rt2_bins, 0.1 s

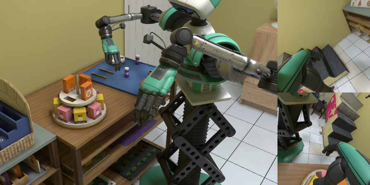R 350 -239 1040, 0 0 -100, -22 98 0, 76, tips 15 1 124, 23 92 125, 6 92 125, -10 40 66, -21 39 60. L 359 490 1248, -1 0 -100, -81 -59 1, 96, tips 15 12 123, 21 -106 124, 4 -106 125, -13 -107 122, -28 -104 102. Base. Camera 571 1202 1753, -21 -83 -52, -97 23 2

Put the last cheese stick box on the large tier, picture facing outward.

0 122 124 122 126 131 123 54 128 128 128 128 128 128 128 128 128 128 128 128 128 128 128 128 128 128 128 128 128 0 128 128 128 128 128 128 128 128 128 128 128 128 128 128 128 128 128 128
